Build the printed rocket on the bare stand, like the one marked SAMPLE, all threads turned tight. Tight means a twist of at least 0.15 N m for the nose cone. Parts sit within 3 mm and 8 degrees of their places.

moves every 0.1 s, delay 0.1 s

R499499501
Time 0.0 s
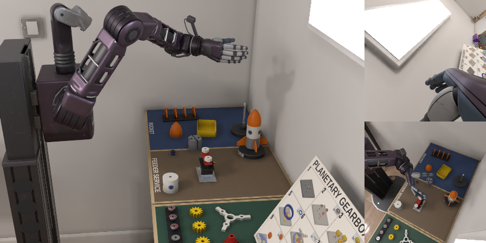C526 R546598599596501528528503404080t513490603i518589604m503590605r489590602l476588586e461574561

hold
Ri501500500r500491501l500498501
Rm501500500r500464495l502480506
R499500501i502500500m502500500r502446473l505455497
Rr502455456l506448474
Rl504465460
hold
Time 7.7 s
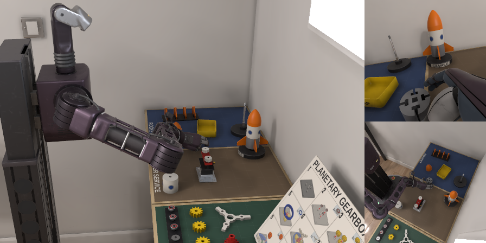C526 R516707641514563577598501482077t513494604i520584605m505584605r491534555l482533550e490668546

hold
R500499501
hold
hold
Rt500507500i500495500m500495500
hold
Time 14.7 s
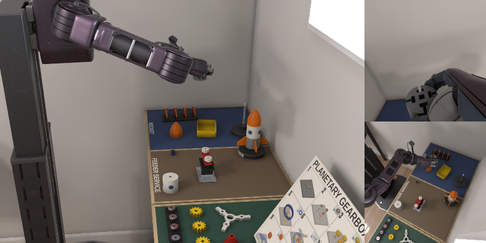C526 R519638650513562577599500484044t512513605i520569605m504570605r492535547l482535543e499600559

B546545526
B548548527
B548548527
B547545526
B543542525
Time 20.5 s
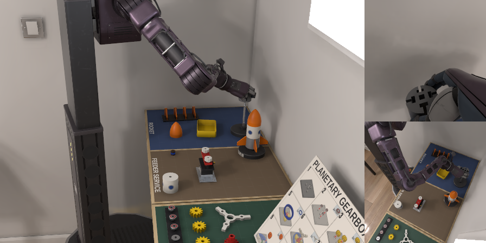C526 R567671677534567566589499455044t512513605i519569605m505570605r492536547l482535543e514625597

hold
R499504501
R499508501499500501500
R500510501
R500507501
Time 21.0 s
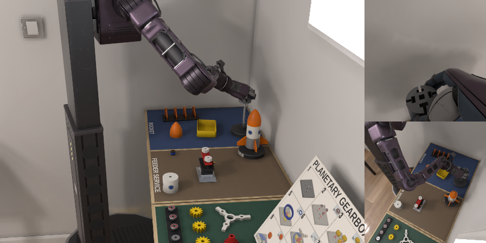C526 R567673677533568566589500455044t512513605i519569605m505570605r492536547l482535543e513625597

R500504501
R498501502
hold
R497500501
R498500499
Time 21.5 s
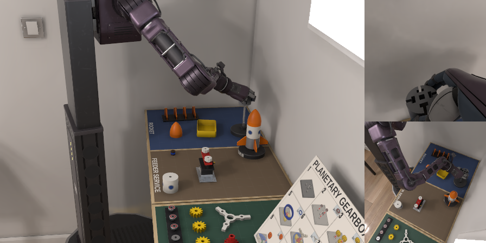C526 R567674677533568566589500455044t512513605i519569605m505570605r492536547l482535543e513626598

hold
R499500499e503497498
R500500500
R501500500
R500501501
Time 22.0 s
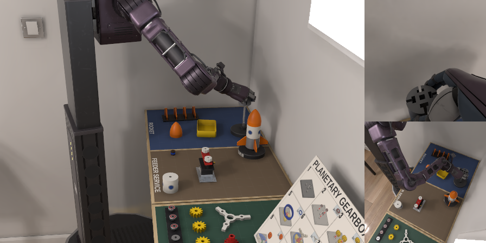C526 R567675677533568566589500455044t512513605i519569605m505570605r492536547l482535543e514625597

R499503501
R498505501
R499504501
R499502501
hold
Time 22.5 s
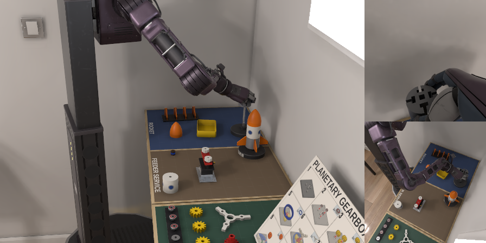C526 R567676677533568566589500455044t512513605i519569605m505570605r492536547l482535543e513626598

hold
R499508501500501500500
R498517501500502500500
R498527501500503500500
R499532501500504500500e484519515
R499534501500504500500e478523517
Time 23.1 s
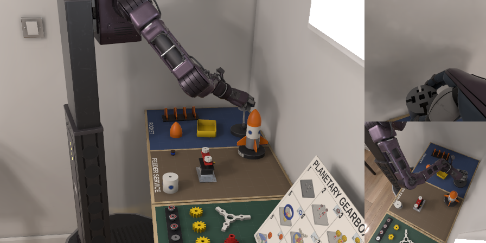C526 R567682677535568565588500453044t512513605i519569605m505570605r492536547l482535543e511629601

R498533501500504500500e478522518
R498526500e484516514
R499518500e489510510
R499512500499498500500e493506505
R499509500499496500500e495503502
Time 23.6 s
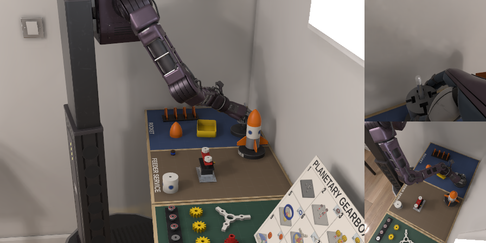C526 R567695677537568563586500449044t512513605i519569605m505570605r492536547l482535543e503638608

hold
hold
hold
R499503500
R499505501499500501500t505542483i499477496
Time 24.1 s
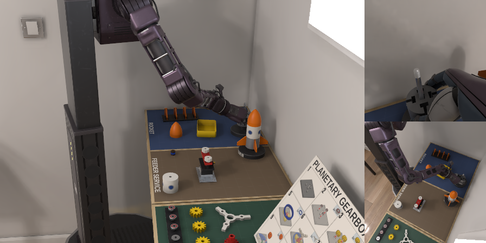C526 R567698677535568564588500452044t512513605i519569605m505570605r492536547l482535543e502638608

R499507501
R499506501499500501500
hold
hold
hold
R495500495499498500500e495501493
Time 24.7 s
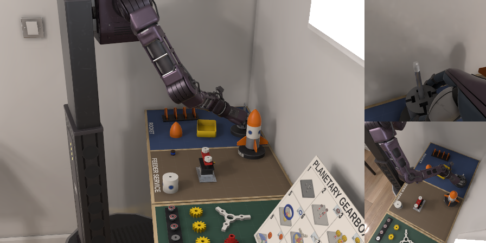C526 R567701677534569564588500452044t512513605i520569606m506570605r492536547l482535543e502639610

R491500490499497500500e489502486
R487501484500496500500
R485500481500497500500
R485500479500497500500
R486501478499497500500
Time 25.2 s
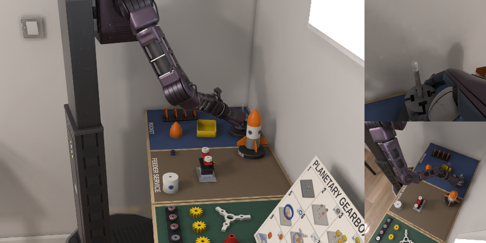C526 R565701675532569565590500456044t515513605i521570606m506570606r492536547l482535543e499639605

R487500478500496500500
R486500478499496501500
R486500477499497501500e487496478
R485501477499497501500i497476495
R486501477500497500500
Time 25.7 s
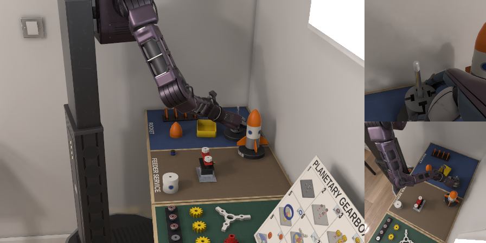C526 R559700667527569567593500462044t515513605i521570606m507570606r492536547l482535543e495637596

R486501478500496500500e488495481
R487500479499497500500e485496482
R486500478499497500500e485496482
R486500479499497500500e485496483
R486500479500496500500e484496484
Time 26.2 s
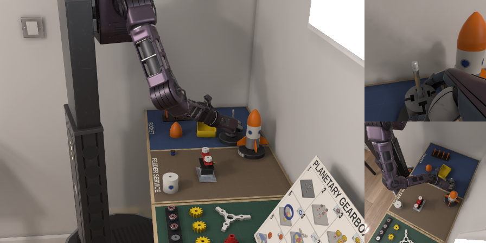C526 R553701658523569568595500468044t515513605i522570606m506570606r492536547l482535543e489636588

R485500480500496500500e484495485
R484500480499497501500e482495485
R483500481499497501500e481496487
R482501482499498501500e481496487
R480501483499498500500e482496488
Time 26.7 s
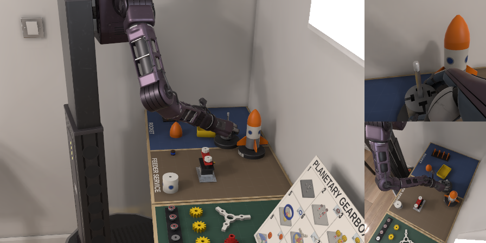C526 R548700652519569570597500474044t515513605i522570606m507571606r492536547l482535543e481635582

R480500485500498500500e481497490
R479500487500498500500e478498492
R478500489500498500500e478497493
R477500491t503540483i496474494m498475492e480497493
R476501492500499501500e481497493
